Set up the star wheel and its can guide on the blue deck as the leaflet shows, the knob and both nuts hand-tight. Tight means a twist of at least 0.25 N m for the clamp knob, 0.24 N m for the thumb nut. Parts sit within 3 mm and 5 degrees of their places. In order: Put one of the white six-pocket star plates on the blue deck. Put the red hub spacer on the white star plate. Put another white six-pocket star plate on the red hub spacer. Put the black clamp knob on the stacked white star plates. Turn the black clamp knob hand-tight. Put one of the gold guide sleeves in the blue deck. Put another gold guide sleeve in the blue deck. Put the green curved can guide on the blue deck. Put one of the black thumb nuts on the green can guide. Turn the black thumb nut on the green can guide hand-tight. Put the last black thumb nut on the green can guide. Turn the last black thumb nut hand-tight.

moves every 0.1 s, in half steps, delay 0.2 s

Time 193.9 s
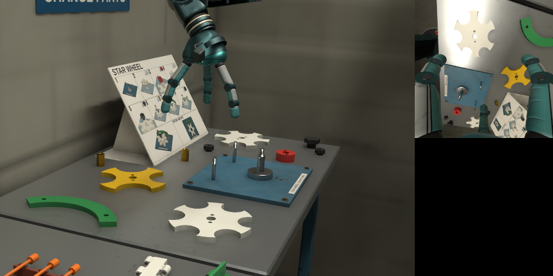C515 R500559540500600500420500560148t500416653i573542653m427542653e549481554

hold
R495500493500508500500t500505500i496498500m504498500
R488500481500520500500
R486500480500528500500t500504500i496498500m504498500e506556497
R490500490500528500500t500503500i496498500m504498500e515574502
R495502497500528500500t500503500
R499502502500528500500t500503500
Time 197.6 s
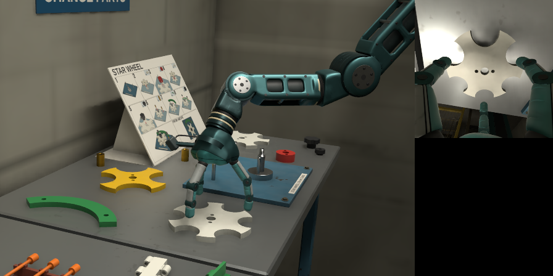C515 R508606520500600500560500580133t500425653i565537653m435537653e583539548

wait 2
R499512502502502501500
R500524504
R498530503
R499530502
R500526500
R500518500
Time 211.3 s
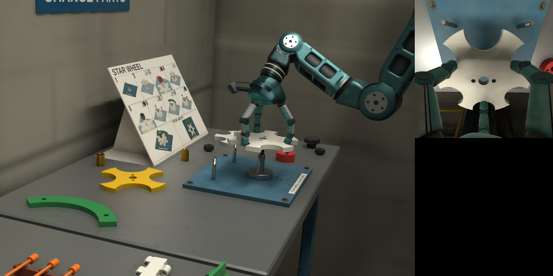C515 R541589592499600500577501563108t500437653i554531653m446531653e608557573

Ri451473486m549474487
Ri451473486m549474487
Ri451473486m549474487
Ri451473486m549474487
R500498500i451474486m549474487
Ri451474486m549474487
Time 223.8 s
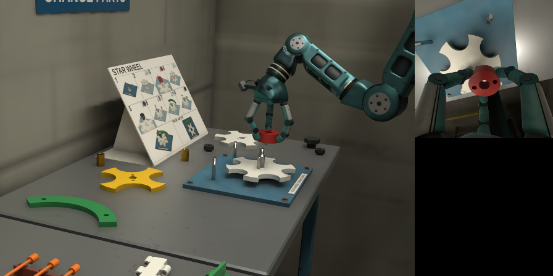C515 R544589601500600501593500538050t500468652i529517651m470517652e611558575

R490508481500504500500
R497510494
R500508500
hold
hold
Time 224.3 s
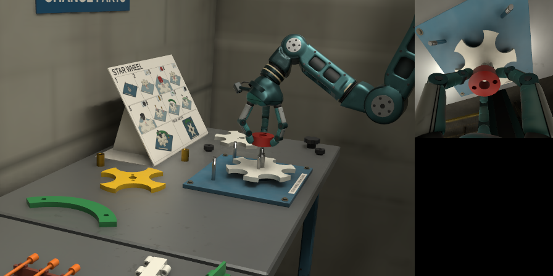C515 R540590593500600500595500532050t500468652i529517651m470517652e610558571

R500500500
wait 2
R500502500
R500506500
R500510500i461479476
R500510500
R500510500i461479476
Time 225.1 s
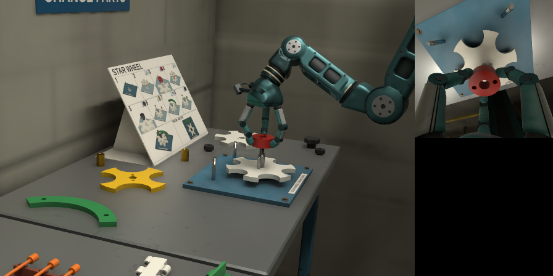C515 R540591593500600500595500532050t500468652i529517651m470517652e611558571

R500510500i461479476
R500510500i461479476
R500510500i461479476
R500510500i461479476
R500510500i461479476
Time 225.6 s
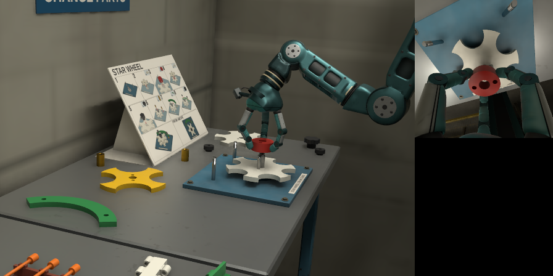C515 R540594593500600500595500532050t500468652i529517651m470517652e612559570

R500512500i461479476
R500512500i461479476
R500510500i461479476
R500510500i461479476
R500510500i461479476
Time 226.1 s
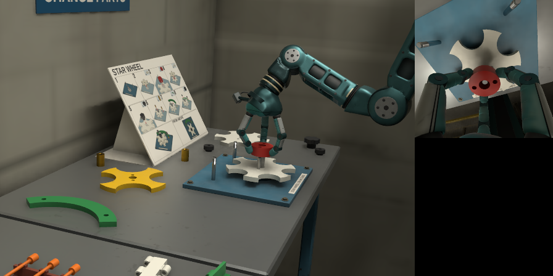C515 R540596593500600500595500532050t500468652i529517651m470517652e612559570

R500510500t500533484i460479476
R500510500i460479476
Ri460479476
Ri460479476
Ri460479476
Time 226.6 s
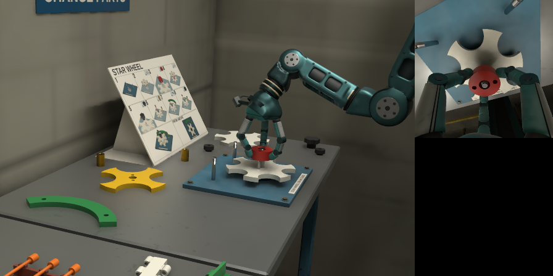C515 R540599593500600500595500532050t500468652i529517652m470517652e613559569

R500500500i460479476
R500506500i460479476
R500514500i460479476
R500520500i460480476
R500524500i460480476
R500522500i460480476
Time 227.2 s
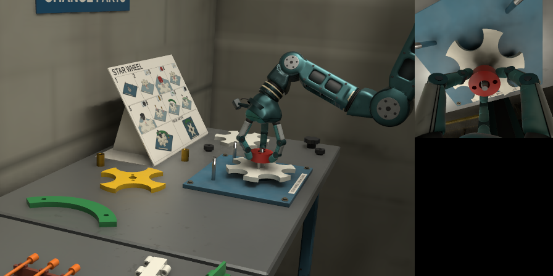C515 R540601593500600500595500532050t500468652i529517652m470517652e613559569

R500516500i460480476m541475474
R500508500i460480476m541475474
Ri460480476m541475473
Ri460480476m541475473
Ri460480476m540475474
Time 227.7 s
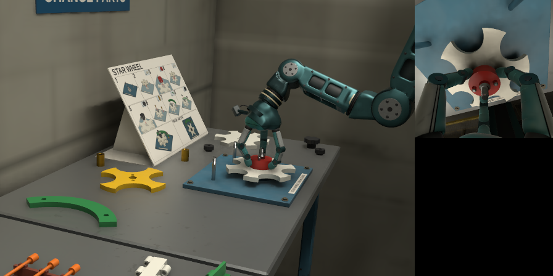C515 R540605593500600500595500532051t500468652i529517652m470518652e614560569

Ri460480476m540475474
Rt500518493i478489491m523486490
Rt500499500i499500500m501500500
Ri501500500m499500500
Rt500499500i501500500m499501500
Rt500499500i501501500m499501500
R500502500t500498500i501501500m499501500
Rt500490500i507504500m493504500
Rt500491500i507504500
Ri505503500m496502500
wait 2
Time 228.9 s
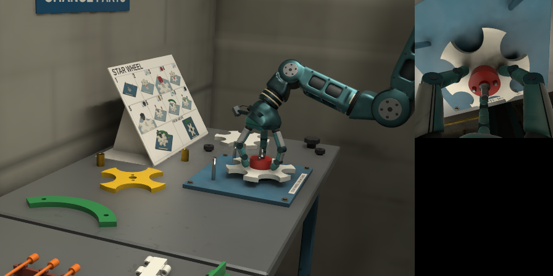C515 R540606593500600500595500532069t500458652i536521652m463522652e614560569

hold
R500482500
R500466500t500497500i503502500m498501500
R501456503500498500500t500491500i508504500m493504500
R504456509500494500500t500486500i512507500m488507500
R512450527500486500500t500484500i514508500m485509500
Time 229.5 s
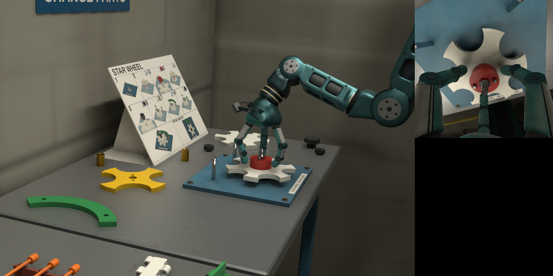C515 R540602593500600500595500532073t500455652i539522652m461522652e614559569

R519448543500480500500t500483500i515509500m484509500
R519458543500480500500t500483500i516509500m484509500
R514476528500486500500t500488500
R507490516500492500500
R503498506
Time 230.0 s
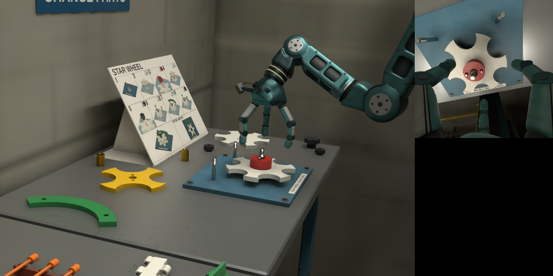C515 R543591600499600500591500542116t500433653i557533653m443533653e611558574

hold
hold
hold
hold
B504500496
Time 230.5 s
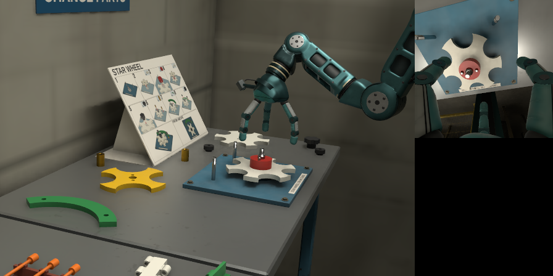C515 R545589602499600500588501547134t500424652i565538652m435538653e610557575

B514500483
B529499465
R496504507 B544498449
B555497438
B560496432
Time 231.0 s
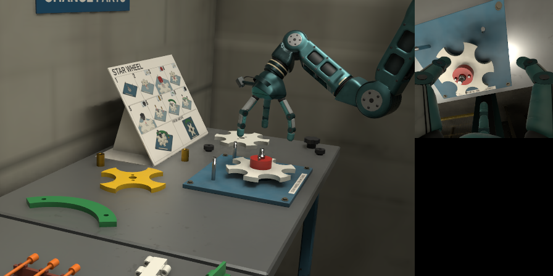C515 R543588613499600501591501541134t500424652i565538652m435538653e607557581

R499502506498500499500 B559496431
B554497438
B545498450
B531499465
R501498494 B515499482
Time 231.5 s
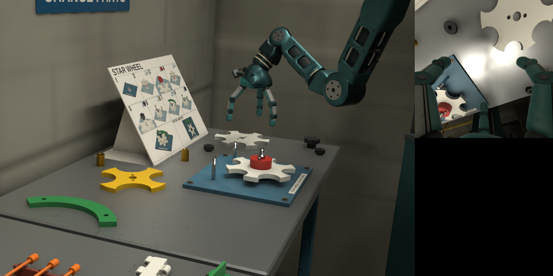C515 R540590655500600500598500521134t500424652i565538652m435538653e595557610

hold
R501496489
hold
hold
hold
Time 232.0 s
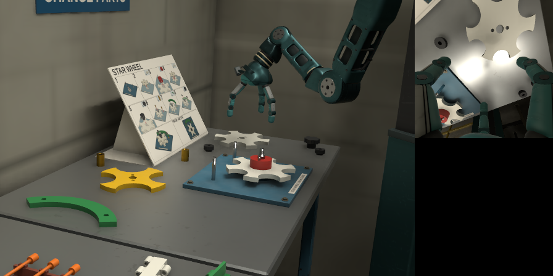C515 R541589666500600500599500514134t500424652i565538652m435538653e593557619

R495510518500498500500
R492516530500494500500
R489522544500492500500
R485528558500490500500
R483536571500488500500
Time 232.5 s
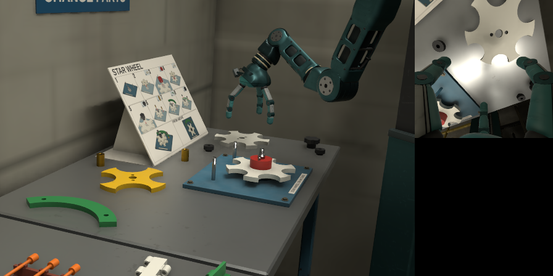C515 R540591670500600500599500517134t500424652i565538652m435538653e592556620

R481542579500488500500
R481544574500488500500
R484542565502490501500
R491530541502492501500
R495518520
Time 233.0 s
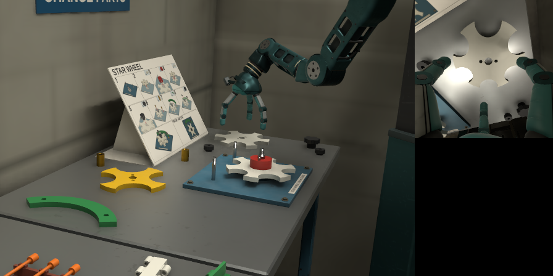C515 R535602688500600499596500527134t500424652i565538652m435538653e586548635

R499510506
R499506502
R500504500
hold
hold
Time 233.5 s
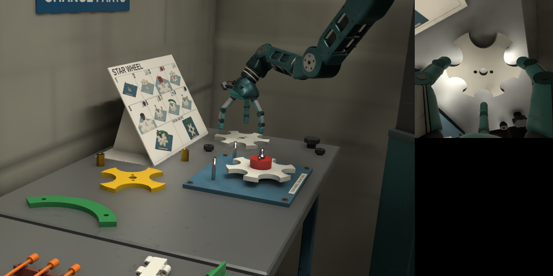C515 R534606692500600499596500529134t500424652i565538652m435538653e584544640

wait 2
R501512498
R503526495
R503536495
R501536498
R500530500502500501500
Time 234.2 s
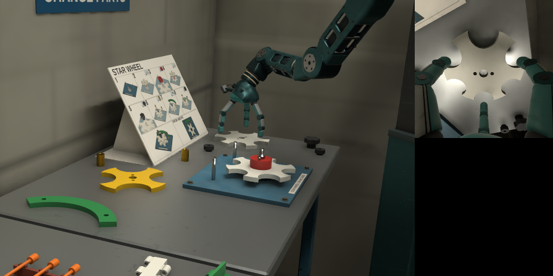C515 R535609692500600500596500529134t500424652i565538652m435538653e584544640

R500522500
R498514499
R497508501
R500504500
hold
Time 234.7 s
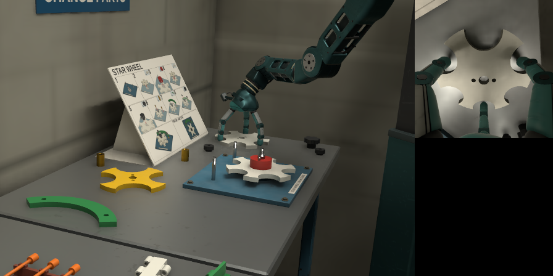C515 R534616691500600500596500529134t500424652i565538652m435538653e584544640

Rt500505500i497498500m502499500
Rt500507500i495497500m504498500
hold
Ri495497500m504498500
Ri495497500m504498500
Rt500501500i495497500m504498500
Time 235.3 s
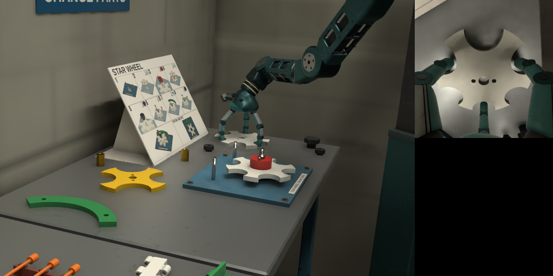C515 R535616691500600500596500529125t500430652i561535652m438536653e584544641

Rt500502500i495497500m504498500
Rt500503500i495497500m504498500
Rt500504500i499500500m504498500
Rt500504500m504497500
Rt500505501i491495501m508495501
